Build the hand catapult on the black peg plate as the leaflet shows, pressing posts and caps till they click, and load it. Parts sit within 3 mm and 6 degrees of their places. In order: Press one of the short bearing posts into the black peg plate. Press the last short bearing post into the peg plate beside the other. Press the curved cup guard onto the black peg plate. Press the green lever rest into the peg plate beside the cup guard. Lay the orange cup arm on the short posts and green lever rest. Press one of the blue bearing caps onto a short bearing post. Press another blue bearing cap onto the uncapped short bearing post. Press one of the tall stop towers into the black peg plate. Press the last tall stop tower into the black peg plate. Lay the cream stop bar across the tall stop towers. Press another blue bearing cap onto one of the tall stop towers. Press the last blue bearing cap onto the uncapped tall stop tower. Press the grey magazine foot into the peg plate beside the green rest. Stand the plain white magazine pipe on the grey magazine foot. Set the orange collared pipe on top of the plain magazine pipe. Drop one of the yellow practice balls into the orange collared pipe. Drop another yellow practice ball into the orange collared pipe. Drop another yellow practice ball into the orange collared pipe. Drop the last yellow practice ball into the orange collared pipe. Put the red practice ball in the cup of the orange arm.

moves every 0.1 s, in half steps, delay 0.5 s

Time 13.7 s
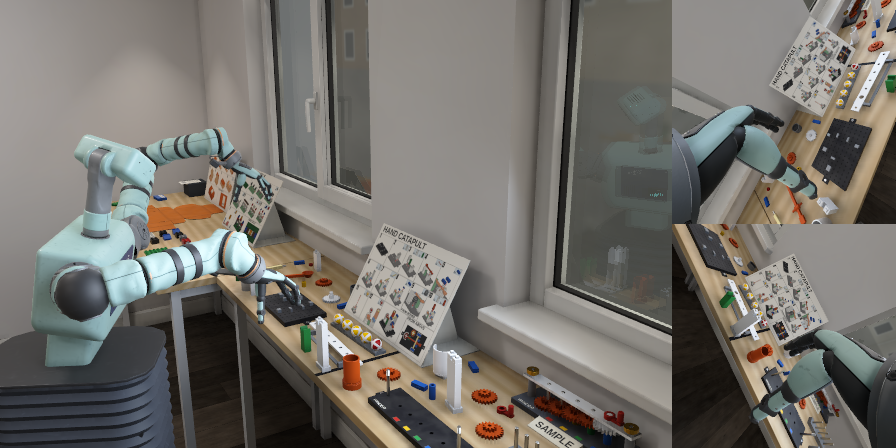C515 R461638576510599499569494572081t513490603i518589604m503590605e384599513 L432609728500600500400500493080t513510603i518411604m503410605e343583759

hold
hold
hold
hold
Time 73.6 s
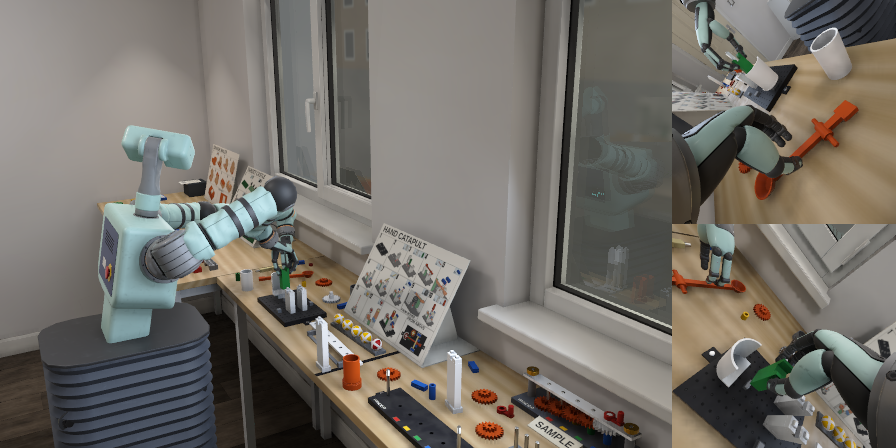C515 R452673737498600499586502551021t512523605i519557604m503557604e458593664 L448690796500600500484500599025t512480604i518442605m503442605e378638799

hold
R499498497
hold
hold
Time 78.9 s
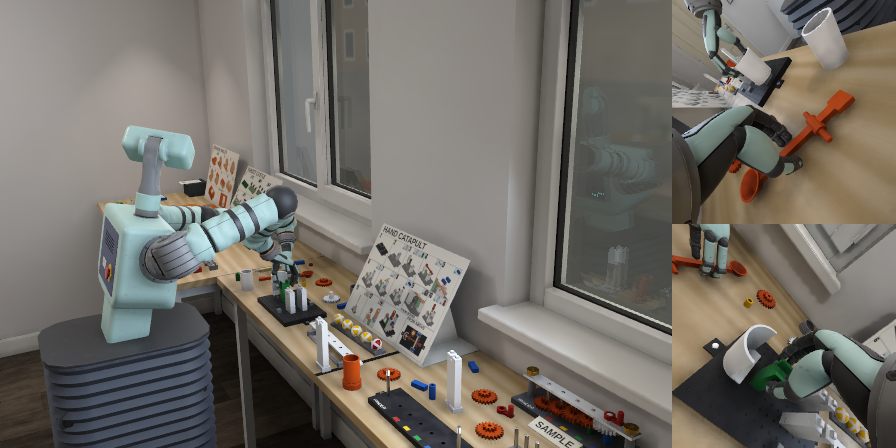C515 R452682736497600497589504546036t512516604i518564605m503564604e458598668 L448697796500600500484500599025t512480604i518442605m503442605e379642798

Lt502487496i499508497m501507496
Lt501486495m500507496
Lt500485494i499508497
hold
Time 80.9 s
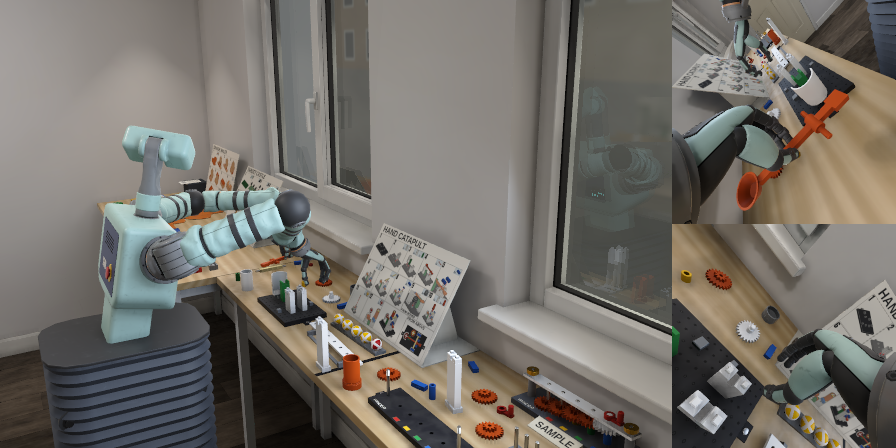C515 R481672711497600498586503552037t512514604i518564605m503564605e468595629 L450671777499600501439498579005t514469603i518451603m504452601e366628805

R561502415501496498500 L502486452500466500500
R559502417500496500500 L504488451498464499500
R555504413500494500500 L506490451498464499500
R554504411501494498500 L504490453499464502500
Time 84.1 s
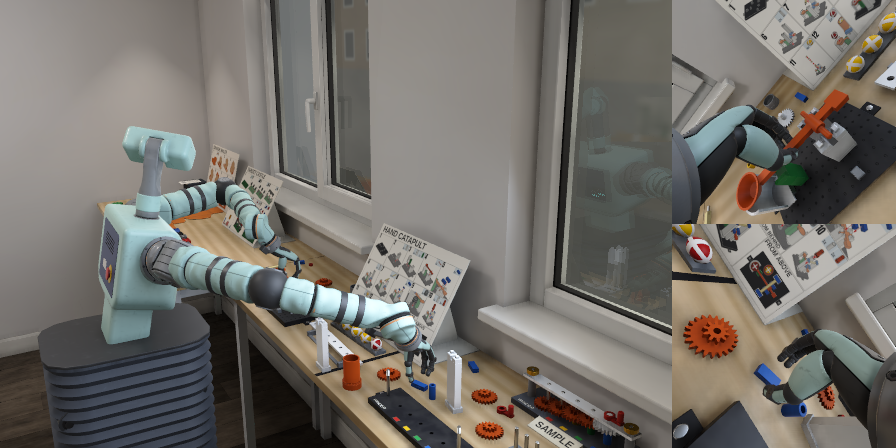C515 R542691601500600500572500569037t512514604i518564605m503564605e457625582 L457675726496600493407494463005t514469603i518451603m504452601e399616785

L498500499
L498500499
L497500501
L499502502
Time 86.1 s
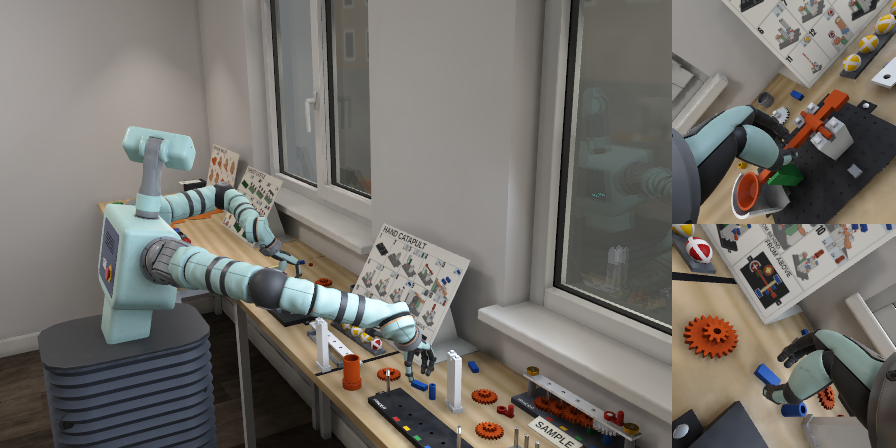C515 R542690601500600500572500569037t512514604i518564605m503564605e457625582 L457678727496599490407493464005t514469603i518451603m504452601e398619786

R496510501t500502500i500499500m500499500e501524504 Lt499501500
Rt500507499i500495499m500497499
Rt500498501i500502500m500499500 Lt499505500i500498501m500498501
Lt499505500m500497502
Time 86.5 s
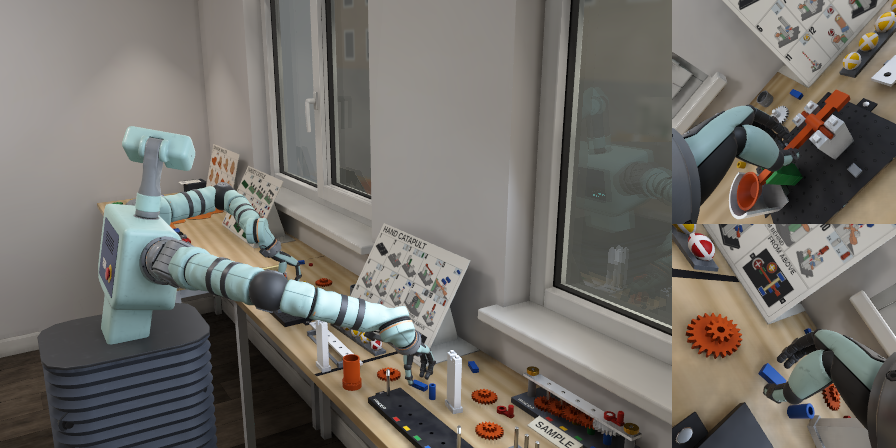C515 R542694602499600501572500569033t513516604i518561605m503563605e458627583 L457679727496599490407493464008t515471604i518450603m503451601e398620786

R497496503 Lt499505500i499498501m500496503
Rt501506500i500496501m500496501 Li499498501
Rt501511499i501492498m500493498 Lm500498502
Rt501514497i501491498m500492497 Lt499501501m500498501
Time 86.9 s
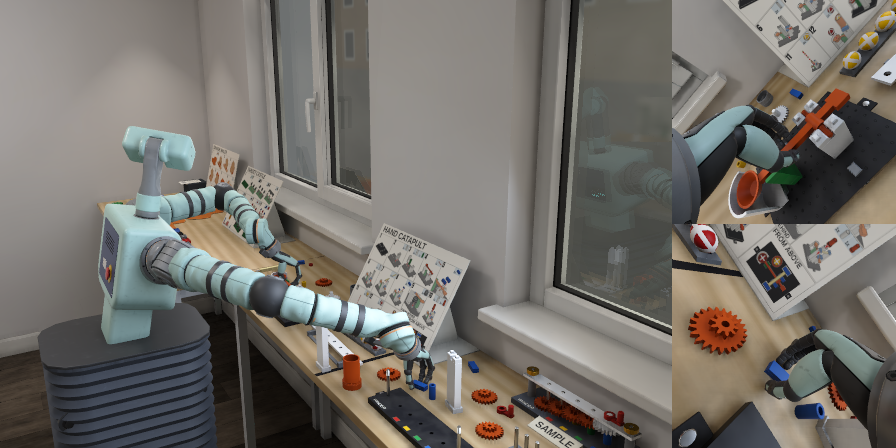C515 R542697602499600500572500569025t513521604i518558605m503561605e457630583 L456680727496599490407493464011t514472604i519447603m503449601e398620786

Rt501514497i500492498m500492497
Rt502514495i500492497m501492496 Li500499500
Rt501514495
Rt500515495
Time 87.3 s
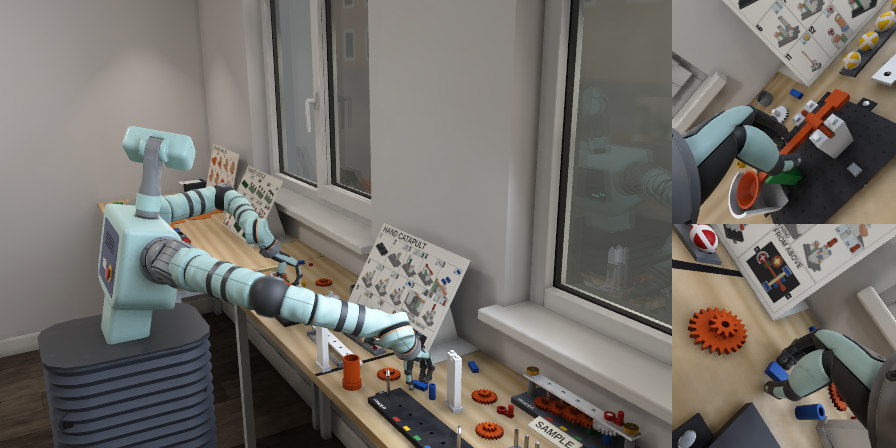C515 R542697602499600500572500569025t513521605i518558606m503559606e458630583 L456680727496599490407493464019t513477604i518445605m503445604e398620786

hold
Ri499493498
hold
hold
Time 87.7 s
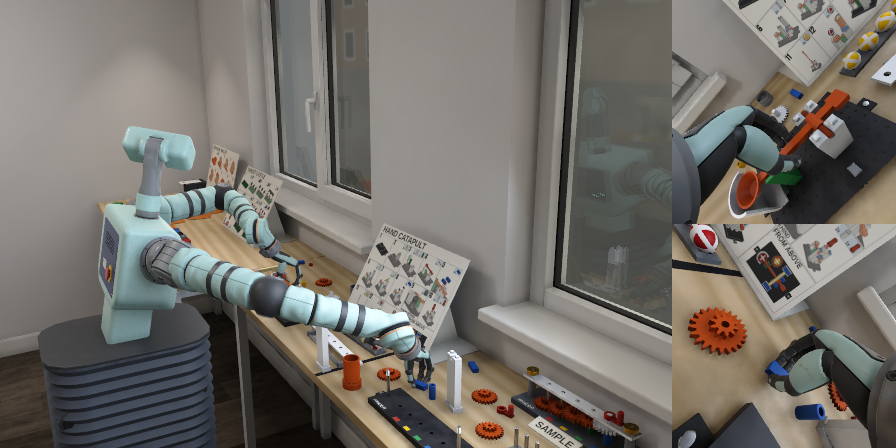C515 R542697602499600500572500569011t515529604i519553604m503553603e458630583 L456680727496599490407493464021t512478605i518444605m503443605e398620786

hold
hold
R497494503
R496494505
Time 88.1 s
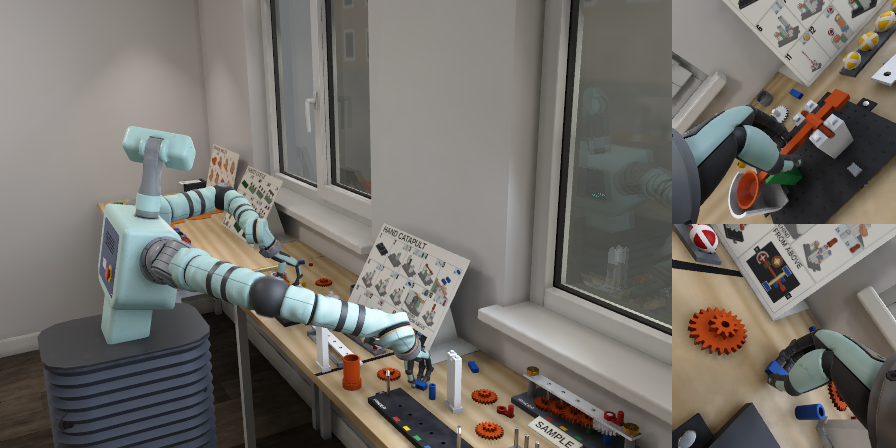C515 R542697602499600500572500569011t514529604i519553604m504552602e458630583 L456680727496599490407493464022t512478605i518443605m503443605e398620786

hold
hold
R491470507 L498472506t500501499i500499500m500499500
R486442516 L499450516500494500500t500504499i500496500m500496500
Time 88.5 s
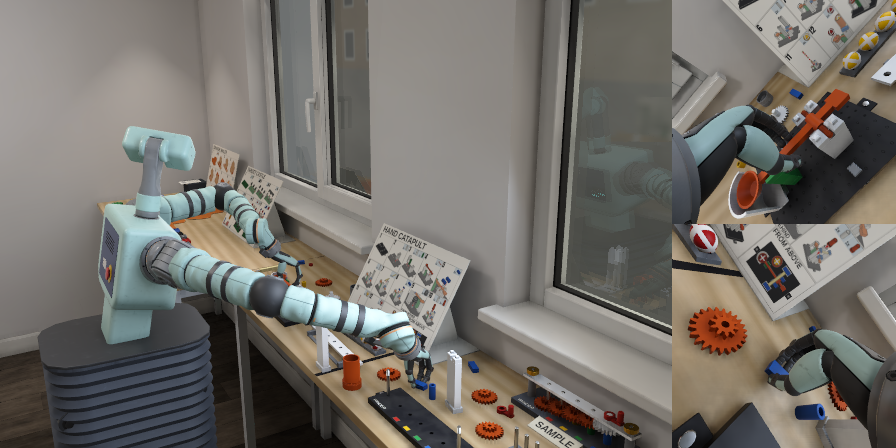C515 R542697602499600500572500569011t514529604i519553604m504552602e458630583 L456680727496599490407493464022t512478605i518443605m503443605e398620786

R472436539500502500500 L498450544500482500500
R456442565500504500500 L497460571502474501500
R447450581500506500500 L498472586502468501500
R443460586501506503500 L500482591503464499500
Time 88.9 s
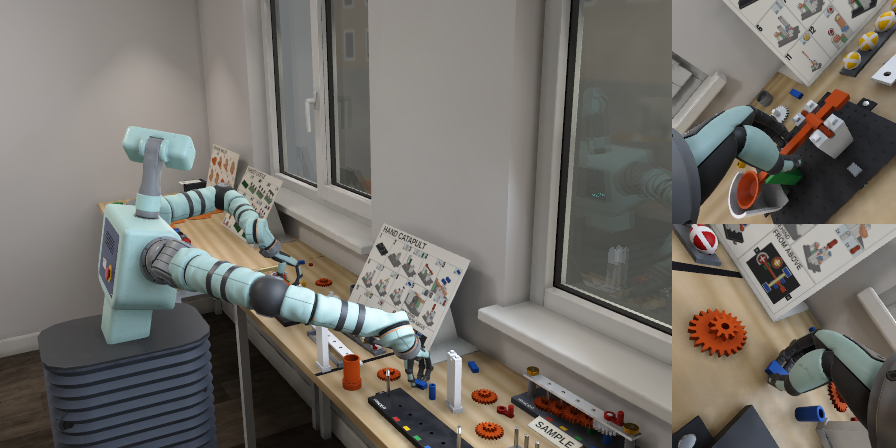C515 R542696603499600500572500569011t514529604i519553604m504552602e457628582 L457679727496599490407493464022t512478605i518443605m503443605e397618787

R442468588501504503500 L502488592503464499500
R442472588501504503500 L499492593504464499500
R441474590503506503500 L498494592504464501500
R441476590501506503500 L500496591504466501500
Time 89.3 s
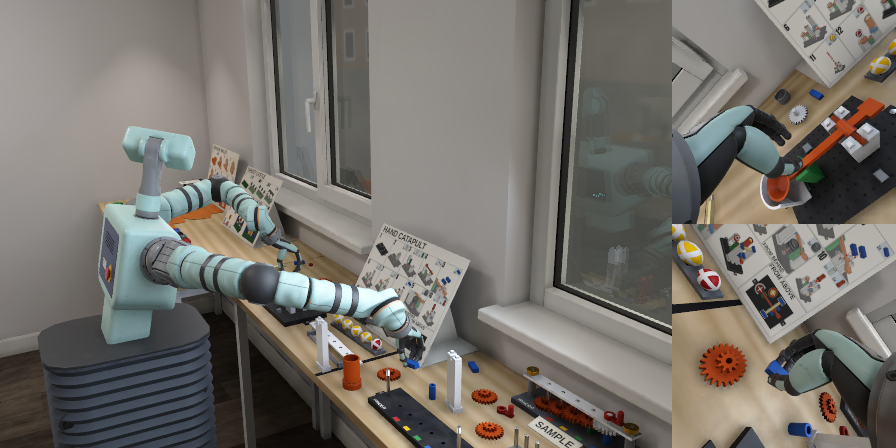C515 R535683613500600500574500567011t514529604i519553604m504552602e451616576 L457669739498600490413493450029t512481604i518440605m503440605e391611792

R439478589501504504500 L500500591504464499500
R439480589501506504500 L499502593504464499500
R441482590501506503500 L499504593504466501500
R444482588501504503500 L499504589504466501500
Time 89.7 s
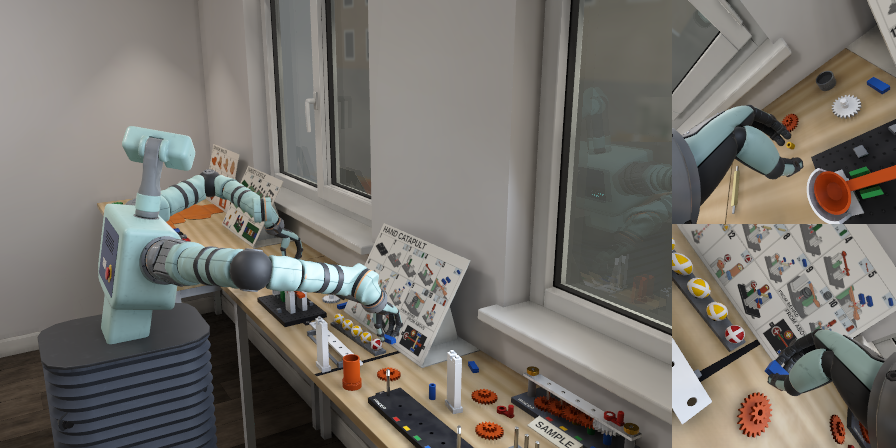C515 R522677633499600500577501564011t514529604i519553604m504552602e449610575 L457668760500600492431494428029t512481604i518439605m503439605e384609796

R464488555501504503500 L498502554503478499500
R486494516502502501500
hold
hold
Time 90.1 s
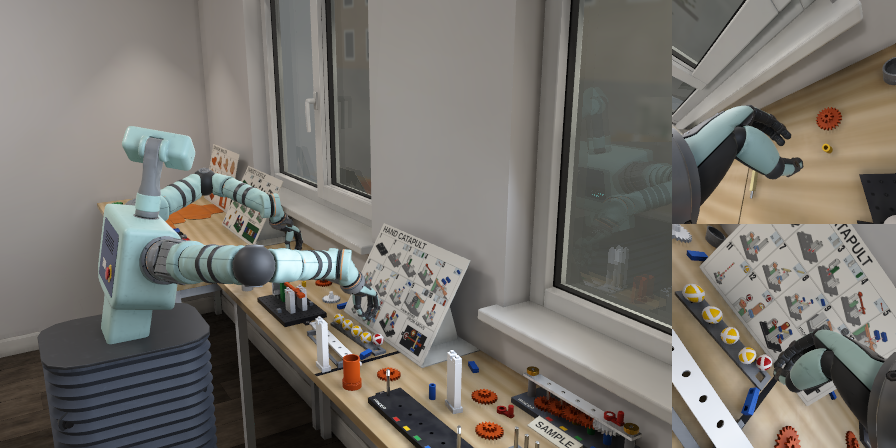C515 R509673652497600500579502561000t514540601i518548603m504547600e453610579 L458668780502600494453496412029t512481604i518439605m503439605e380609798

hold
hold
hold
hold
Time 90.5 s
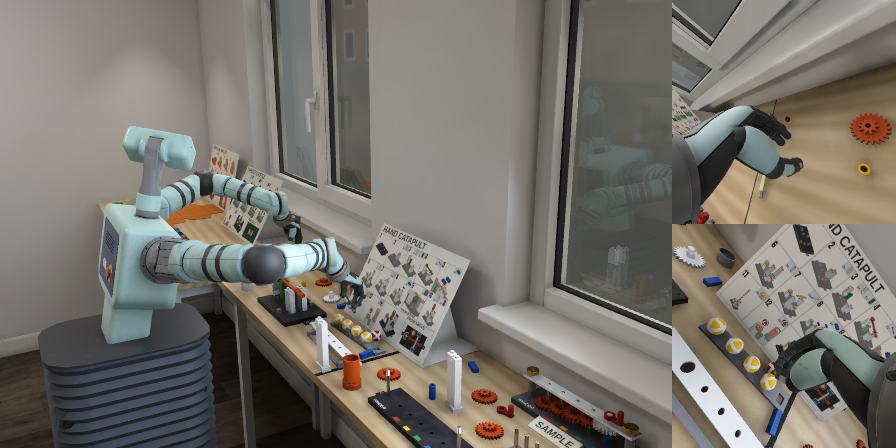C515 R503671662496600501581502559000t513540600i518548603m504547600e455611581 L458669790502600495464496407029t512481604i518439605m503439605e380610799

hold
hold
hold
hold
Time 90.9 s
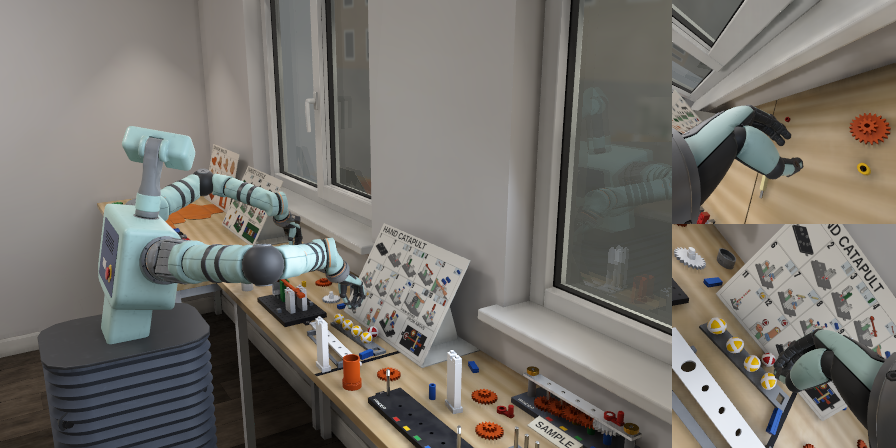C515 R503671662496600501581502559000t513540600i518548603m504547600e455611581 L458669790502600496464497407029t512481604i518439605m503439605e380610799

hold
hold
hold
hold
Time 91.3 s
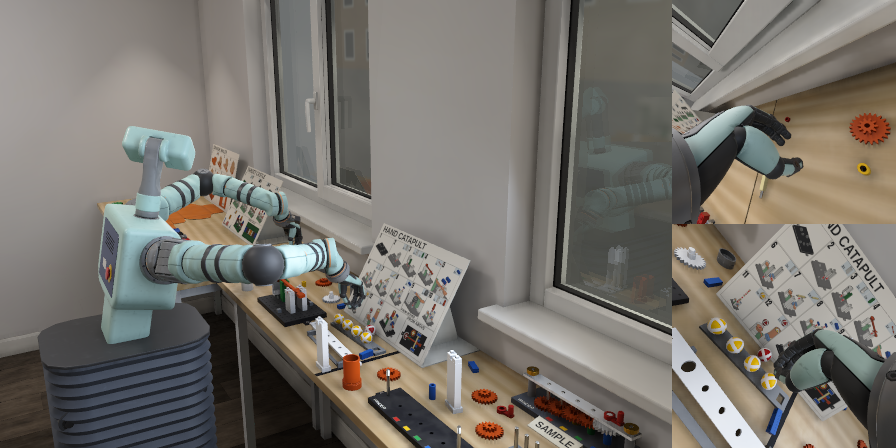C515 R503671662496600501581502559000t513540600i518548603m504547600e455611581 L458669790502600496464497407029t512481604i518439605m503439605e380610799

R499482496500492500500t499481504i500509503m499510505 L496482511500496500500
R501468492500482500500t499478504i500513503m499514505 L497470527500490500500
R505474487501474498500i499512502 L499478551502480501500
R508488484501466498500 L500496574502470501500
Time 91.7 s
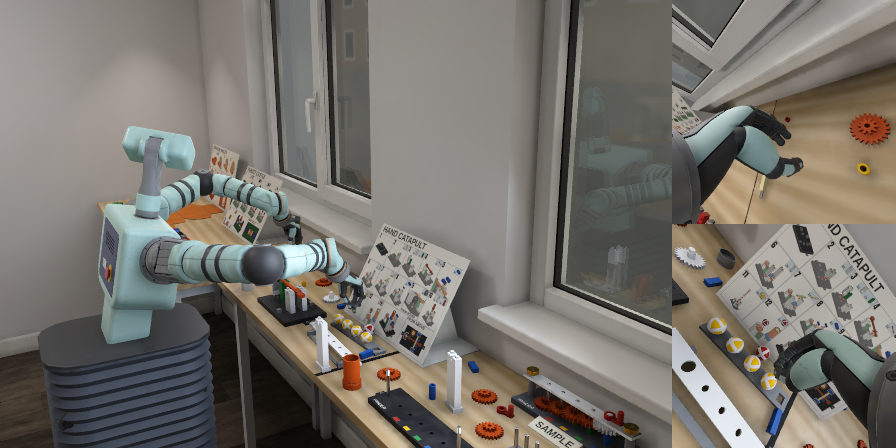C515 R503671662496600501581502559000t513540600i518548603m504547600e455611581 L458669790502600496464497407029t512481604i518439605m503439605e380610799

R508496482498464499500 L500510587502466501500
R508498482498464499500 L500520591504466501500
R506498483501464498500 L500528591504466501500
R506500483501464498500 L499536589504466501500
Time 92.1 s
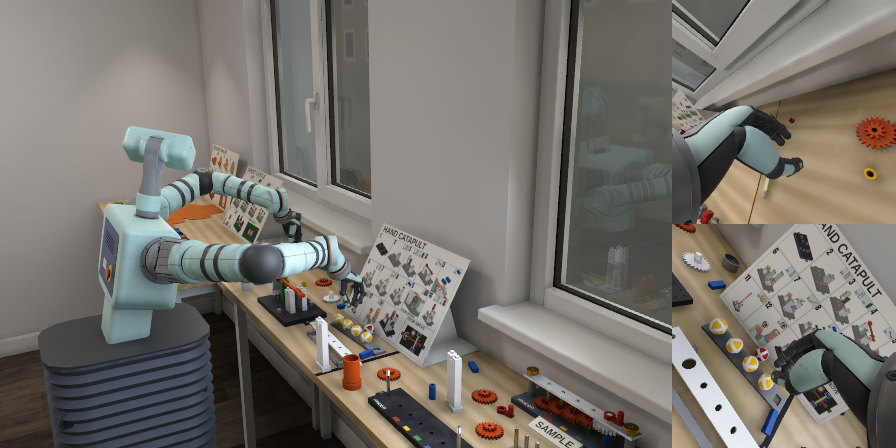C515 R504668661496600501575502567019t513525604i518557605m503557604e453609580 L458665794502600496470497405029t512481604i518439605m503439605e379608799

R506502483500464500500 L500542580504468501500
R507504481500464500500 L498550571504472501500
R508504482501464498500 L498556554504478501500
R508504482501464498500 L498558537502486501500
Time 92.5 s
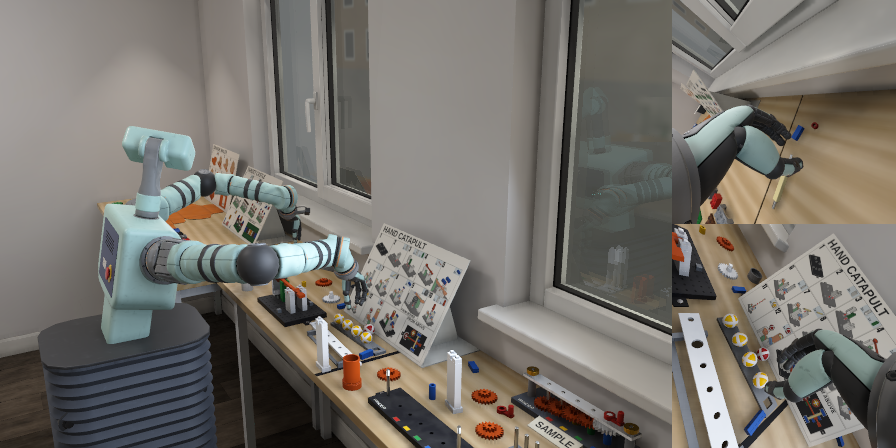C515 R506667657497600500554502584030t513519604i517561605m503561605e452610578 L458669814502600498495498400029t512481604i518439605m503439605e382612798

R507506481500464500500 L497550520503492499500
R504506482500466500500 L498540506
R504508482501466498500 L497522501
R506510483501464498500 L496504499
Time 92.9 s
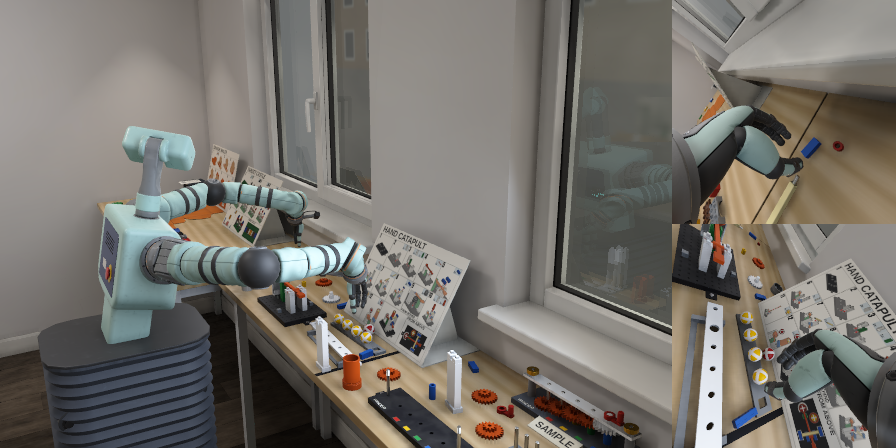C515 R508668653498600499529501596030t513518604i517561605m503561605e454613579 L458679831500600499519499402029t512481604i518439605m503439605e390622793

R508510484501464498500
R508512484498464499500e520518528
R507514481498464499500e521516531
R507516481500466500500
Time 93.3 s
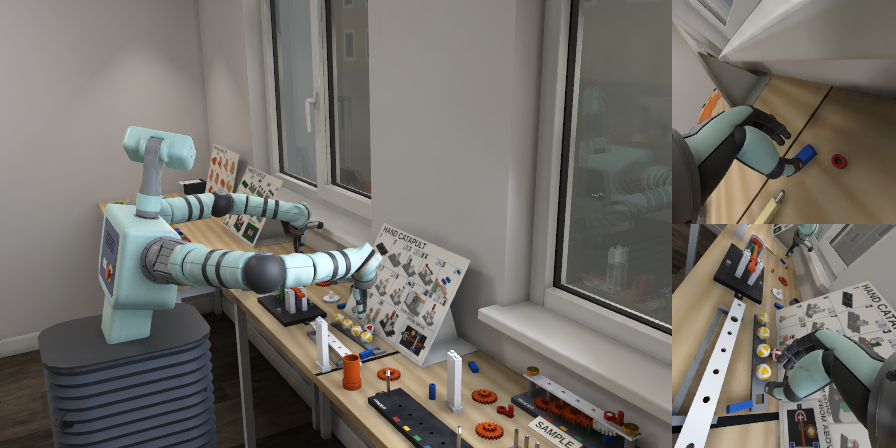C515 R510670649498600500501500600030t513518604i517561605m503561605e456617581 L459690835500600500524500403029t512481604i518439605m503439605e394628790

R506520483500466500500
R506524483499464497500e523538538
R506532483499466497500e522546539
R505542485500470500500e518546540
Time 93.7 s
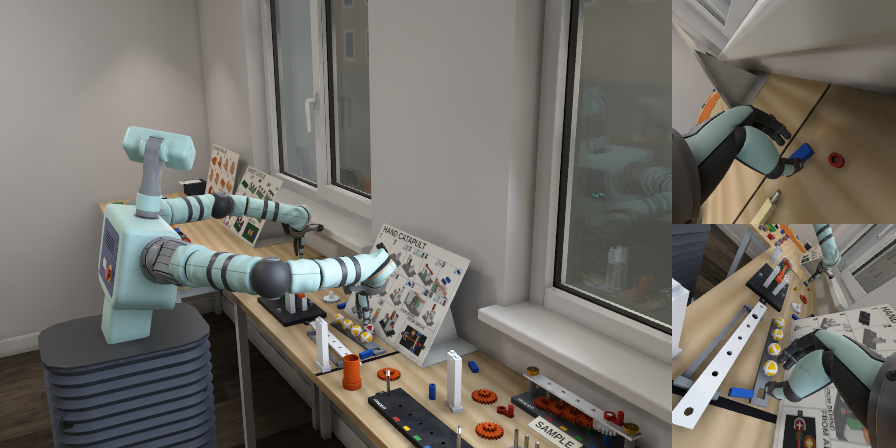C515 R512674645499600500473500596030t513518604i517561605m503561605e460621586 L459690835500600500524500403029t512481604i518439605m503439605e393628790

R501542490500482500500e512544532
R499536497498492499500e505538523
R496520499
hold
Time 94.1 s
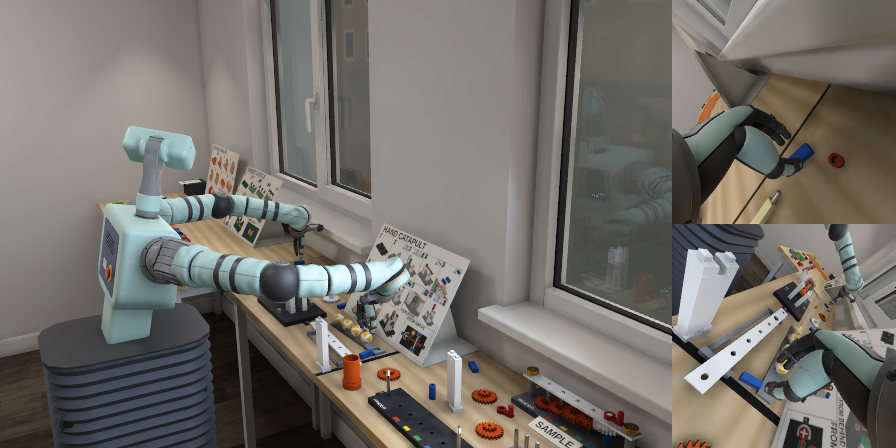C515 R515679641500600500448500585030t513518604i517561605m503561605e464628593 L459690835500600500524500403029t512481604i518439605m503439605e393628790

hold
R497496501
hold
hold
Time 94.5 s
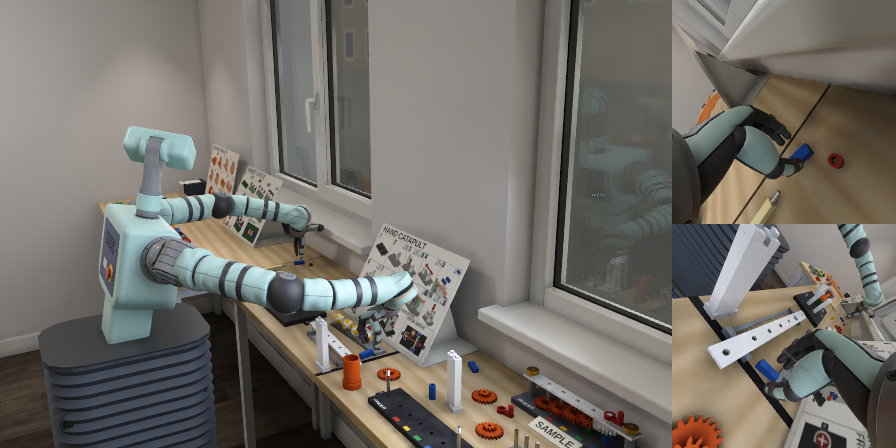C515 R516689639499600500438499578030t513518604i517561605m503561605e465635597 L459690835500600500524500403029t512481604i518439605m503439605e393628790

hold
R498496499
hold
hold
R496498499
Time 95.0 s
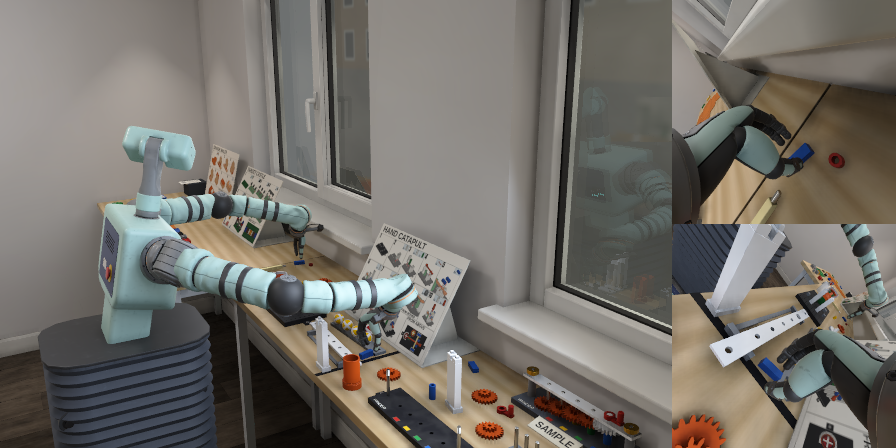C515 R516689639500600500438500578030t513518604i517561605m503561605e465635597 L459690835500600500524500403029t512481604i518439605m503439605e393628790

R495498496
R495508496e498520506 L495498496
R496520499e499528510
R497518501e500518513 L496496499
R497508503
R492500506
R489500509
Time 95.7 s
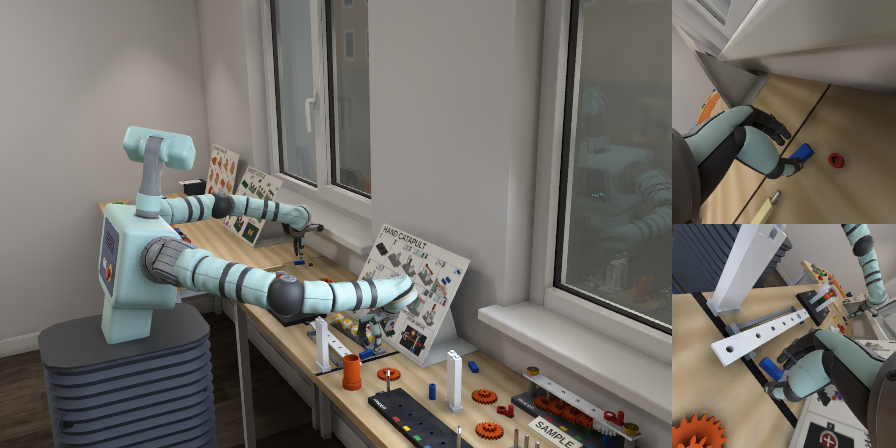C515 R515689638500600500438500578030t513518604i517561605m503561605e465637597 L459690835500600500524500403029t512481604i518439605m503439605e393628790

R490500509
R490502509
R488502511
R488500511m500501501
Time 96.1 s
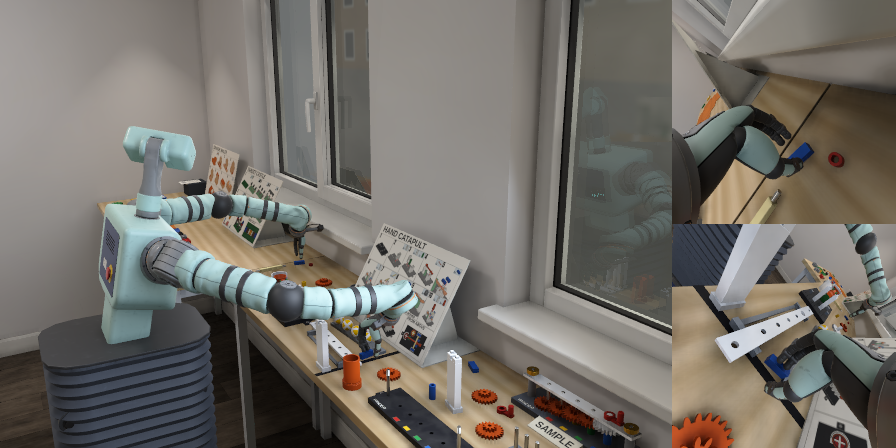C515 R515693639500600500438500578029t513518604i517560605m503560605e465639597 L459690835500600500524500403029t512481604i518439605m503439605e393628790

R490498511m501500501
R488492511
R488484511
R488478511
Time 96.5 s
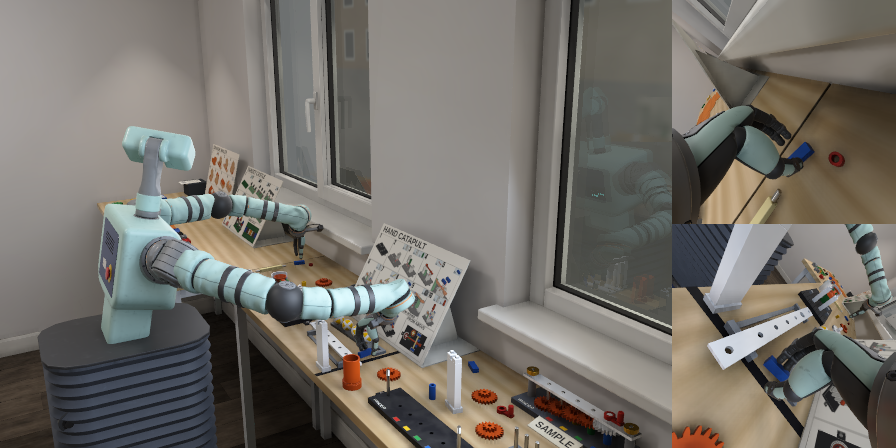C515 R513693641500600500438500578029t513518604i517561605m503560604e464639596 L459690835500600500524500403029t512481604i518439605m503439605e393628790

R492482506m499500500
R497490501
hold
R497496501
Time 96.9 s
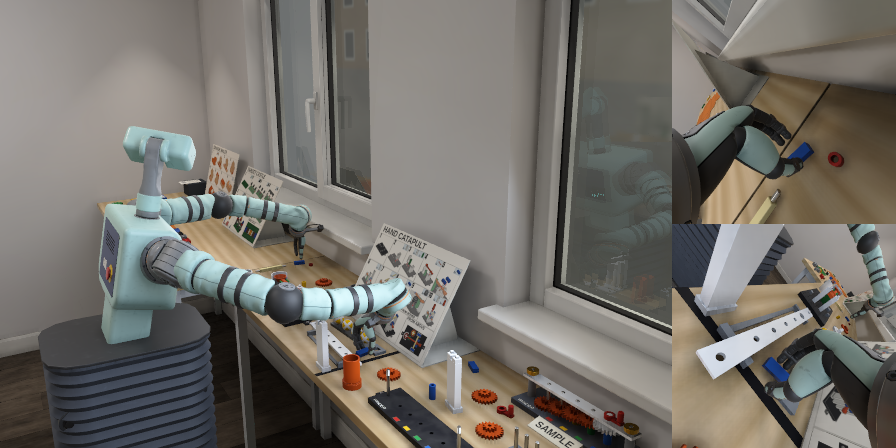C515 R511693643500600500438500578030t513518604i517561605m504561606e464639595 L459690835500600500524500403029t512481604i518439605m503439605e393628790

hold
hold
R492504497501502498500
R488514498501504498500
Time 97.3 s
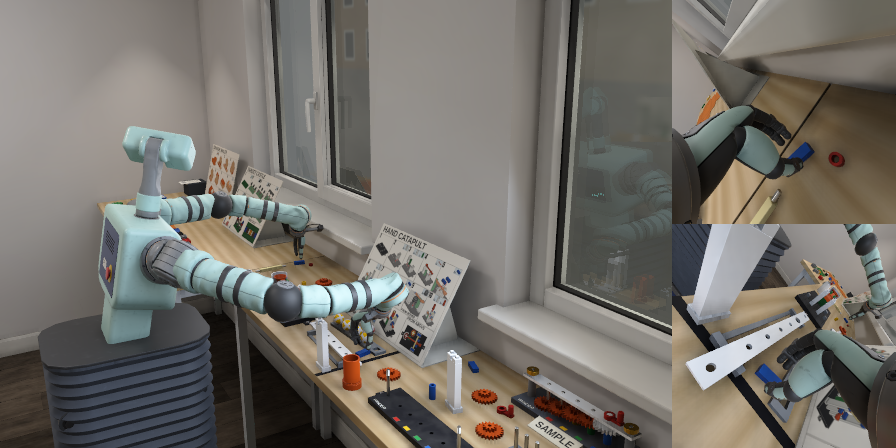C515 R511690644500600500438500578030t513518604i517561605m503561606e464638595 L459690835500600500524500403029t512481604i518439605m503439605e393628790

R492516499
R496516499
R496514499
R498512499
hold
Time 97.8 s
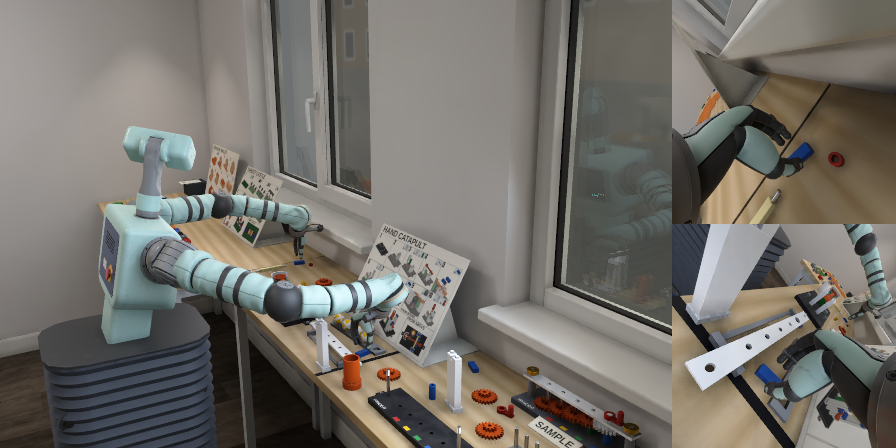C515 R510691644500600500439500579030t512518604i517561605m503561606e463639593 L459690835500600500524500403029t512481604i518439605m503439605e393628790

hold
R496496501
hold
Rt501507500i500496501m500495500
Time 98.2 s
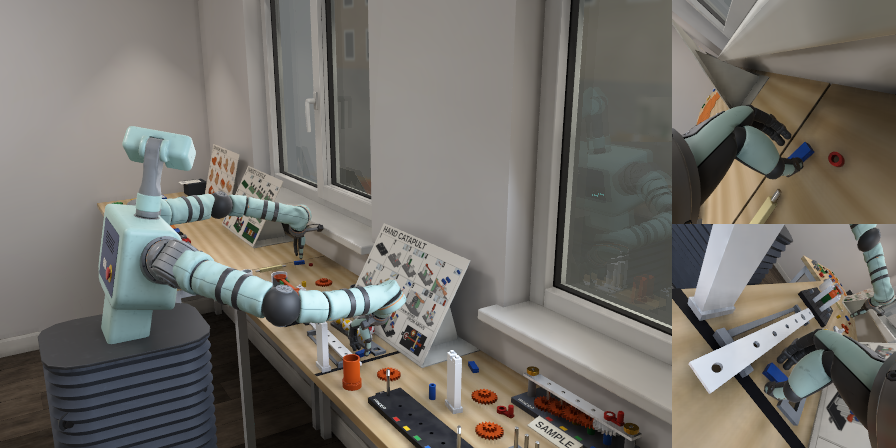C515 R510696644500600500439500579030t513518604i517561605m503561606e463641594 L459690835500600500524500403029t512481604i518439605m503439605e393628790

Rt501509500i501495500m500494499
Rt501513498i501491498m500492497
Rt502514497i501491498m500492497
Rt502514497i500492498m501492497
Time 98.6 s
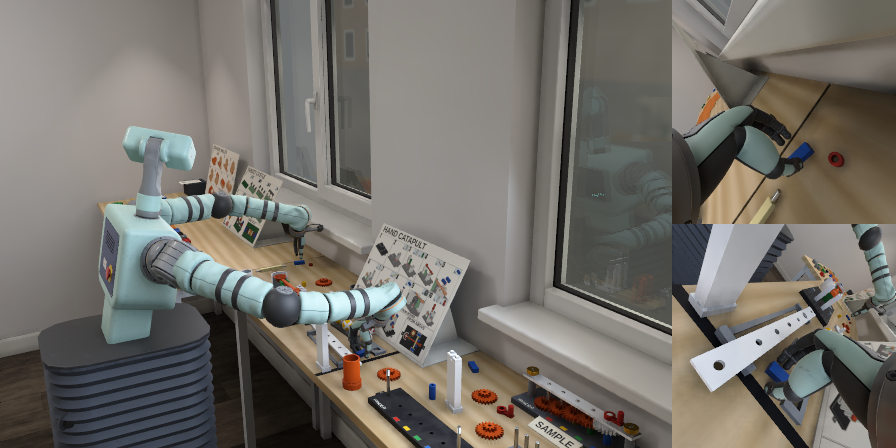C515 R509696644500600500439500579030t512518604i517561605m503561606e462641594 L459690835500600500524500403029t512481604i518439605m503439605e393628790

Rt502514495i500492497m501492496
Rt500514495i500492497
Rt499515495
hold
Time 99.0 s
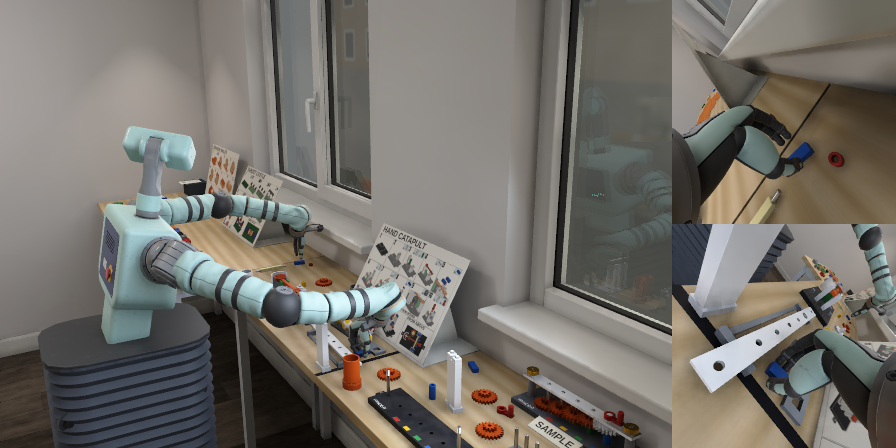C515 R509696644500600500439500579014t514528604i518554604m503554604e462641594 L459690835500600500524500403029t512482604i518439605m503439605e393628790

Rm500494498
Rt500516494i499493498
hold
hold
